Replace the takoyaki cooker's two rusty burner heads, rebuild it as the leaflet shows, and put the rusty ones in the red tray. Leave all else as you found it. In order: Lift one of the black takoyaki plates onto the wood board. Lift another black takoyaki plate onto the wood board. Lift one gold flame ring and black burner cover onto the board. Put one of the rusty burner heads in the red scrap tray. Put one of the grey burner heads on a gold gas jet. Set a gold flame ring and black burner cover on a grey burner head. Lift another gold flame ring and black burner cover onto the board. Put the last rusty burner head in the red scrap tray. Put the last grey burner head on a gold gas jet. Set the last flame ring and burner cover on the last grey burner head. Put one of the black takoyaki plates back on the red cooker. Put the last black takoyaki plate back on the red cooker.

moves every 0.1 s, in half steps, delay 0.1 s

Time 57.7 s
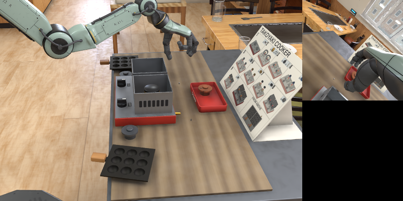C532 R528636564510599502595490528067t519513648i531599650m508599650r487549579e421605515

R409480541499482506500
R403502535499484508500
R402522529499484508500
R406540523499484506500
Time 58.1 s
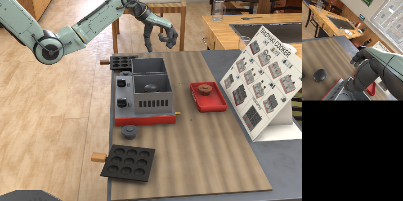C532 R507634573506600502591493540067t519513648i531599650m508599650r487549579e411611516

R407550517499484506500
R407552515499484506500
R411552515498486504500
R411554515498486504500
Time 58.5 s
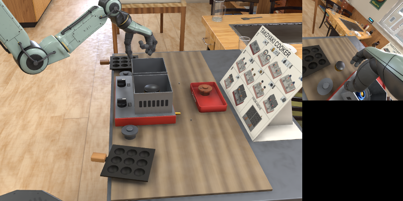C532 R489643576503600501587496550067t519513648i531599650m508599650r487549579e397618511

R423552513499488506500
R449546509498492504500
R472534505500494502500
R488518501
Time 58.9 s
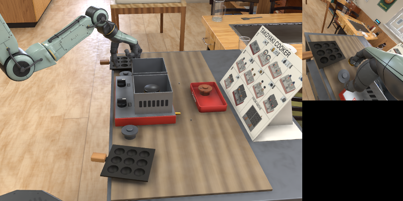C532 R472655579501600500582499558067t519513648i531599650m508599650r487549579e386623506

R498504500
R500502500
hold
hold
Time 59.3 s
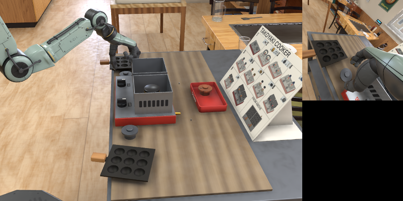C532 R471657579500600500581499558067t519513648i531599650m508599650r487549579e384623505

hold
R504516502
R508532503
R508540503
R506540501
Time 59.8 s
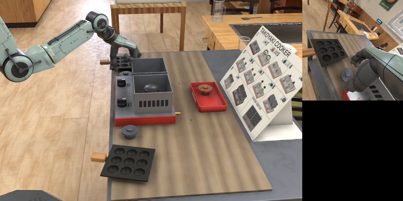C532 R472660579500600500581500558067t519513648i531599650m508599650r487549579e385623505

R502538500
R500530500
R500518500
hold
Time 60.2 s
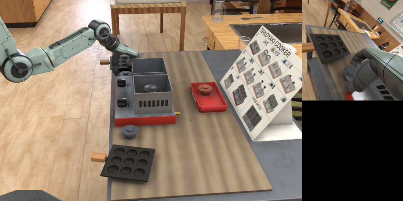C532 R473668579500600500581500558067t519513648i531599650m508599650r487549579e384623505

hold
hold
Rt500505500i500496500m500497500
Rt500509500i500493500m500493500
Rt500511500i500490500m500490500
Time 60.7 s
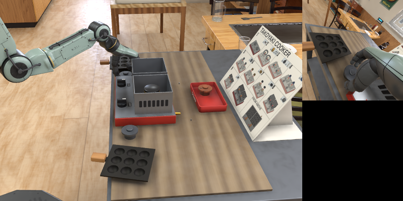C532 R473669579500600500581499558063t519516648i531597650m508598650r487549579e384623505

Rt500511500i500490500m500489500
Rt500496500i499500500m500493500
Rt501510499i499496499m500497499r500500499
Rt502524495i499490498m500493497r500500496
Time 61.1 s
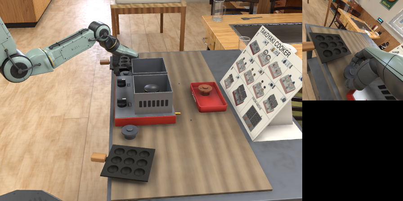C532 R473669579500600501581499558053t519518649i531591650m508589650r487549579e384623505

Rt503534492i499485497m499489496
Rm499487496r500500496
Rt502532492i498482496m500484495r500500497
Ri498482497m500484496r500500497
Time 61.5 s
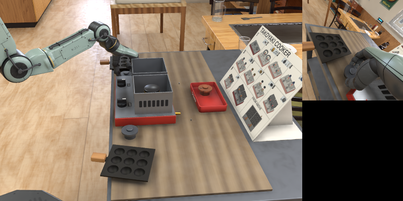C532 R473669579500600500581499558049t520523648i531591650m508590650r487549575e384623505

Rr500501497
hold
R500492500t503532492r500501497
R500480500
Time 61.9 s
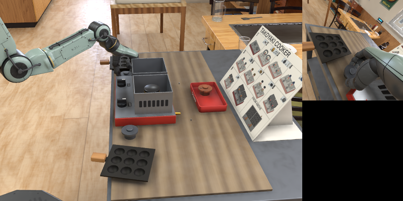C532 R473669579500600500581499558049t519522648i531590650m508590650r487550571e384623505

R500464500r500501497
R498452500
R500450500
R500456500
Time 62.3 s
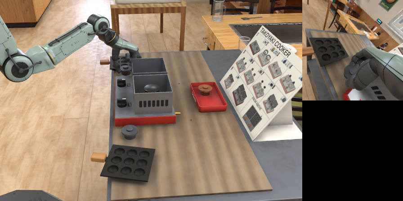C532 R472660579501600501581499558049t519522648i531590650m508590650r487551568e385623505

R500470500
R500486500
hold
hold
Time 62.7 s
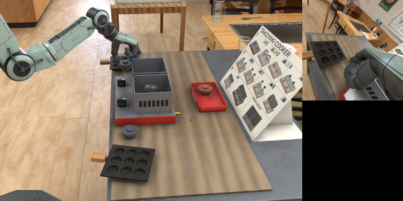C532 R472655579500600501581499558049t519522648i531590650m508590650r487551568e386623506

hold
R500474500
R500450500
R502438500
R504436498
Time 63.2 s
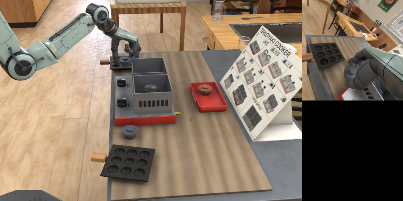C532 R473651579501600501581499558049t519522648i531590650m508590650r487551568e387622507

R515432485498494502500
R527436469500488502500
R545448449500482502500
R556466434500478502500
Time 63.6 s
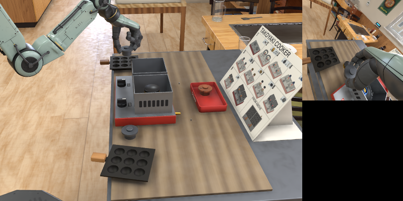C532 R476635576500600501579499562049t519522648i531590650m508590650r487551568e393620510

R561486428502476502500
R563502426502476502500
R563512428500476502500
R560516432500478502500
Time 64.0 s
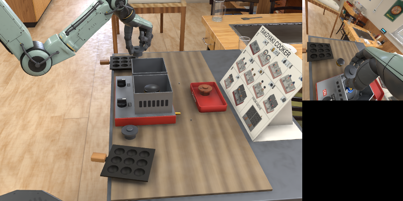C532 R489632561499600502566500575049t519522648i531590650m508590650r487551568e404617505

R543522450502484502500
R523524472502492500500
R509516489
hold
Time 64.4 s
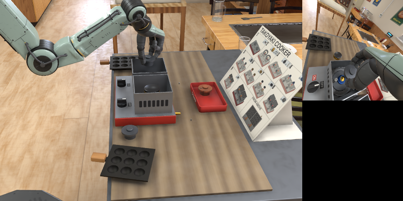C532 R499636550497600503556499583049t519522648i531590650m508590650r487551568e411614501

R500500500
hold
hold
hold
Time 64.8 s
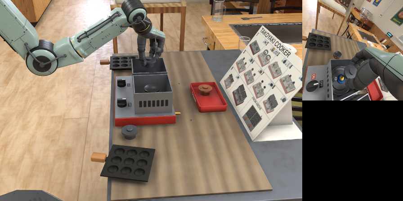C532 R499637549498600502556499583049t519522648i531590650m508590650r487551568e411614501

R500498500500498500500
hold
R500500500
R498504500
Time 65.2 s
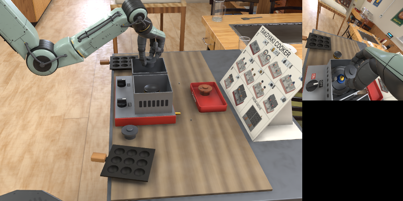C532 R499637549498600502555499583049t519522648i531590650m508590650r487551568e411614501

R498524500
R498544500
R498556500
R498556500
